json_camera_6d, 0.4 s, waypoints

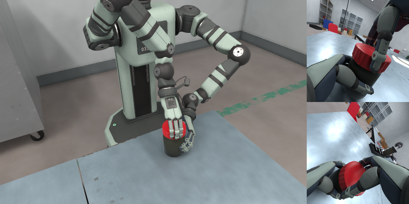R 77 92 804, 5 82 57, 19 55 -81, 76, tips 12 -9 103, 18 79 105, 4 80 106, -10 76 102. L 77 143 841, -74 63 -25, -60 -44 67, 72, tips 12 5 105, 18 -80 105, 3 -81 106, -10 -81 103. Camera 650, -4 -82 -57
{"right": {"position": [0.077, 0.092, 0.804], "rotation": [0.980, -0.153, 0.128, 0.192, 0.547, -0.815], "gripper": 0.076, "thumb": [0.012, -0.009, 0.103], "index": [0.018, 0.079, 0.105], "middle": [0.004, 0.080, 0.106], "ring": [-0.010, 0.076, 0.102]}, "left": {"position": [0.077, 0.143, 0.841], "rotation": [-0.311, -0.641, -0.701, -0.598, -0.442, 0.669], "gripper": 0.072, "thumb": [0.012, 0.005, 0.105], "index": [0.018, -0.080, 0.105], "middle": [0.003, -0.081, 0.106], "ring": [-0.010, -0.081, 0.103]}}

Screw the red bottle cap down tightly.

{"right": {"position": [0.075, 0.095, 0.805], "rotation": [0.888, 0.209, -0.410, -0.456, 0.515, -0.726], "gripper": 0.060, "thumb": [0.014, 0.031, 0.106], "index": [0.016, 0.056, 0.104], "middle": [0.004, 0.065, 0.103], "ring": [-0.010, 0.073, 0.102]}, "left": {"position": [0.077, 0.143, 0.842], "rotation": [-0.309, -0.639, -0.704, -0.601, -0.443, 0.666], "gripper": 0.057, "thumb": [0.012, -0.026, 0.106], "index": [0.017, -0.058, 0.105], "middle": [0.003, -0.069, 0.105], "ring": [-0.010, -0.075, 0.103]}}
